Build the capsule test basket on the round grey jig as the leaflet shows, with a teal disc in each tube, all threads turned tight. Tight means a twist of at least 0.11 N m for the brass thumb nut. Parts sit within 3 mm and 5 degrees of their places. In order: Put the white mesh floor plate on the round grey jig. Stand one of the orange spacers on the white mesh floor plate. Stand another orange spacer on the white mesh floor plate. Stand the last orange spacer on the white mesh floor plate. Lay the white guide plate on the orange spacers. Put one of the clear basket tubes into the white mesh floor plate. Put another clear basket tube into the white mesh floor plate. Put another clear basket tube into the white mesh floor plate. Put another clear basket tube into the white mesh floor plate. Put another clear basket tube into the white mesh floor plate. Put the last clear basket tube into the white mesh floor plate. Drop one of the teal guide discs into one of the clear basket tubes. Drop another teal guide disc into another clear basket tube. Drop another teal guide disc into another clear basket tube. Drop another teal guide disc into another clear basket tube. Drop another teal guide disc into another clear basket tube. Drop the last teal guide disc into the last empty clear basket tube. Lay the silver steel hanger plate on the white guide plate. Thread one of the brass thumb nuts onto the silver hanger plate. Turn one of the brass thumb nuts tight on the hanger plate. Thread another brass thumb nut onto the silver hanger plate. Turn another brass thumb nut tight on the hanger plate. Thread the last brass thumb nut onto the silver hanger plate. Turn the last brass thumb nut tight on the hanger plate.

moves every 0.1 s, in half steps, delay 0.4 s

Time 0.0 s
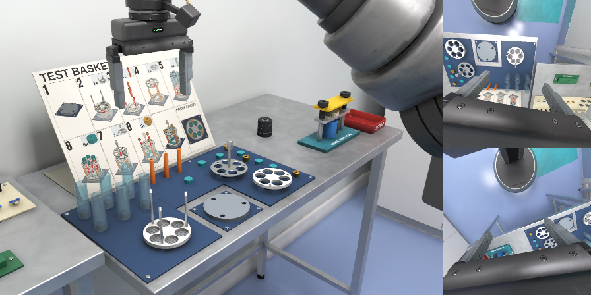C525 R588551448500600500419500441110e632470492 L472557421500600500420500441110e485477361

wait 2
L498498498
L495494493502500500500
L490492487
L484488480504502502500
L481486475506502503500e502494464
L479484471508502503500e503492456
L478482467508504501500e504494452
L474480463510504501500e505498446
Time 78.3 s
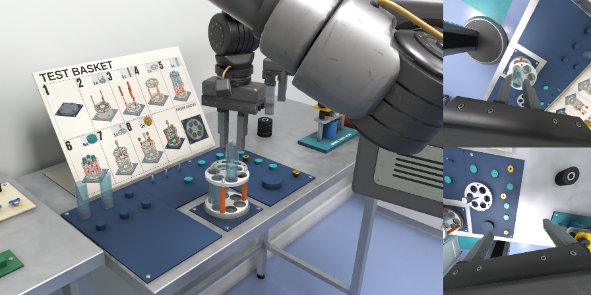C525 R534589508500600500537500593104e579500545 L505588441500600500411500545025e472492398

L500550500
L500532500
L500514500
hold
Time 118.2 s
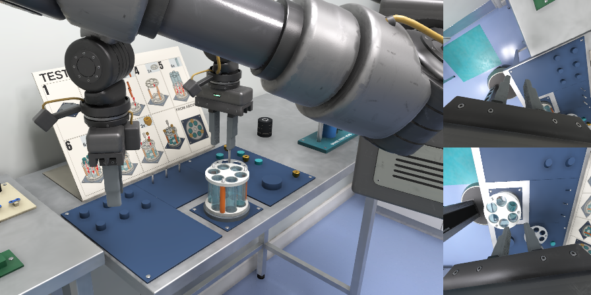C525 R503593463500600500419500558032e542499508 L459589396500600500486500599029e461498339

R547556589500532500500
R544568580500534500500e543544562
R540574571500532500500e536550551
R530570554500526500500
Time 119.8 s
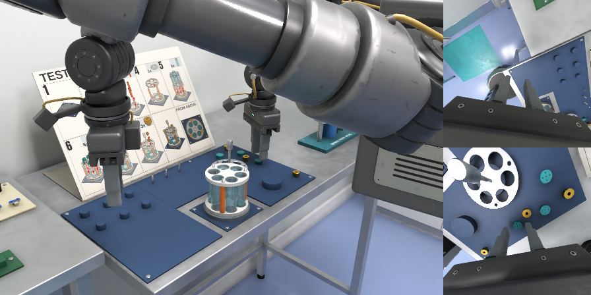C525 R525621503500600500461500592035e562520539 L459589396500600500486500599029e461498339

R500524502
R500520502
R500512500
hold
hold
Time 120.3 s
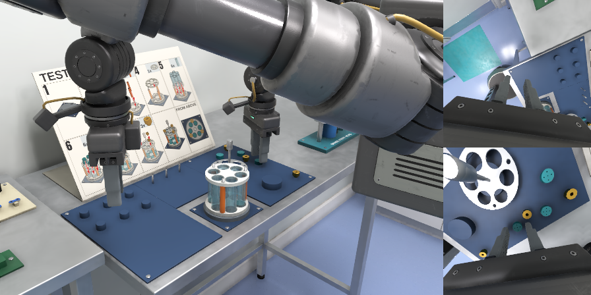C525 R525624503500600500461500592035e561522539 L459589396500600500486500599029e461498339

R500500500500500500481
hold
hold
hold
hold
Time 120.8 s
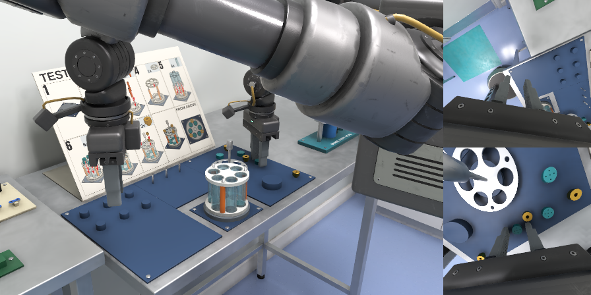C525 R525626503500600500461500592035e561523539 L459589396500600500486500599029e461498339

hold
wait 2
R500482496500502500500
R499462492500504500500
R494442481500508500500
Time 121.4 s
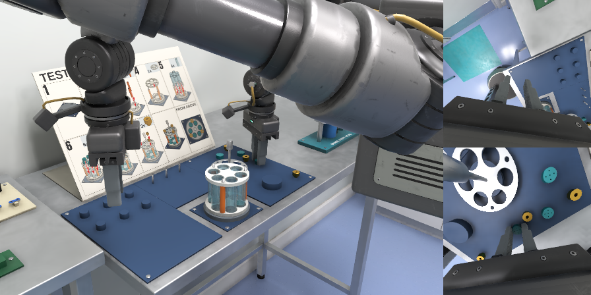C525 R525626503500600500461500592019e561523539 L459589396500600500486500599029e461498339

R490432467500510500500
R482424449500514500500
R478422437500516500500e469442456
R474430420500516498500e459446444
R471442412500516498500e452458436
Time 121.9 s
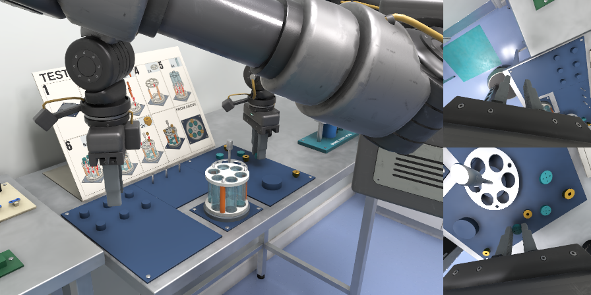C525 R524618501500600500464500593019e561516538 L459589396500600500486500599029e461498339

R468458401500518500500e446472429
R464470399500518500500
R464490397500518500500
R466506401498516500500
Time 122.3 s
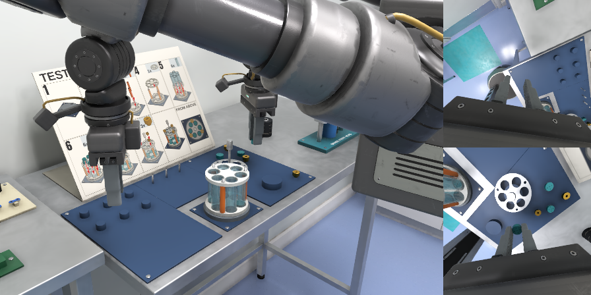C525 R520603487500600500474500597019e553506528 L459589396500600500486500599029e461498340

R474518416498514500500
R480520433500512502500
R485518456500508502500
R491516473
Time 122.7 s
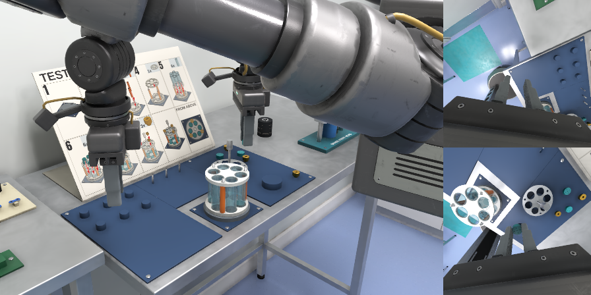C525 R513598467500600501487499599019e542505512 L459589396500600500486500599029e461498340

R496510487500502500500
hold
hold
hold
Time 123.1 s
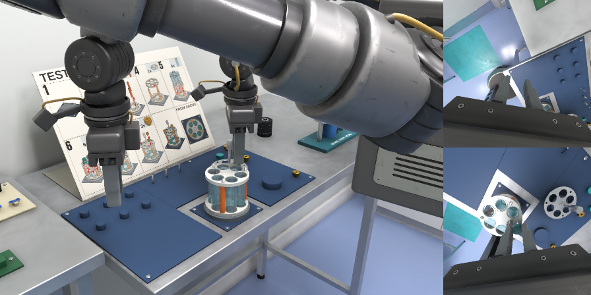C525 R509602455500600500494500600019e537508504 L459589396500600500486500599029e461498340

hold
R502500500
R502504500
R500506500
R500506500
R500506500
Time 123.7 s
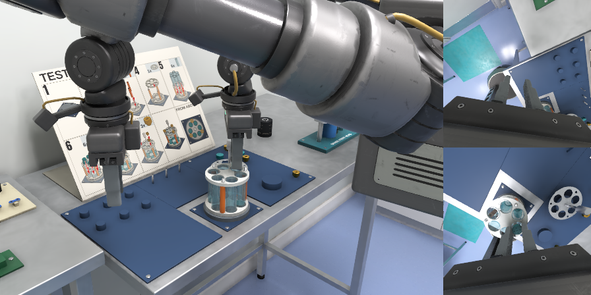C525 R508603453500600500495500600019e536509502 L459589396500600500486500599029e461498340

hold
R500504500
hold
hold
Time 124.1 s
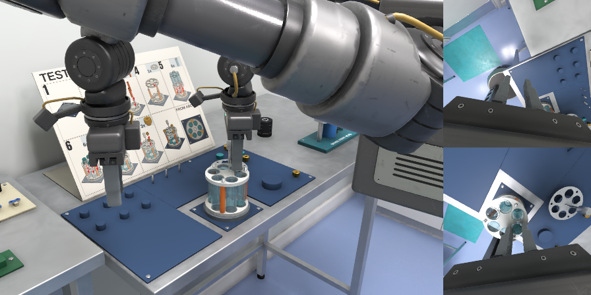C525 R508604453500600500495500600019e535510502 L459589396500600500486500599029e461498340

hold
R502498500500500500510
R502498500500500500509
hold
